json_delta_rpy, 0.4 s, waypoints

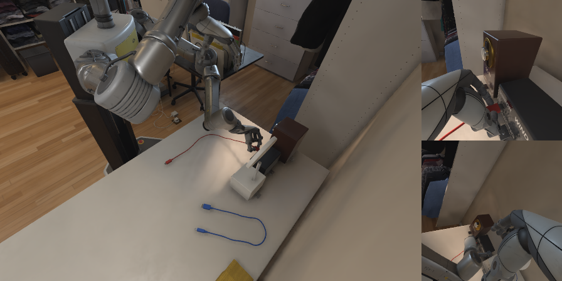R 518 -179 421, 0 0 -100, 100 0 0, 104, tips 9 -10 133, 25 112 135, 7 113 135, -11 113 131. L 728 -222 40, 43 -41 -81, -67 -74 2, 4, tips 17 -36 122, 19 -65 123, 7 -49 67, -11 -46 60. Base. Camera 544 -833 763, -3 66 -75, 99 10 4

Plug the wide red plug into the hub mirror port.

{"right": {"position": {"x": -0.1, "y": -0.1, "z": -0.1}}, "left": {"position": {"x": 4.5, "y": -3.2, "z": 0.1}, "grip": 0.00, "thumb": {"thumb_x": 3.9, "thumb_y": -31.4, "thumb_z": -16.3}, "index": {"index_x": 7.1, "index_y": 29.6, "index_z": -19.5}, "middle": {"middle_x": 0.0, "middle_y": 0.8, "middle_z": 0.6}, "ring": {"ring_x": 0.0, "ring_y": 0.9, "ring_z": 0.6}}}
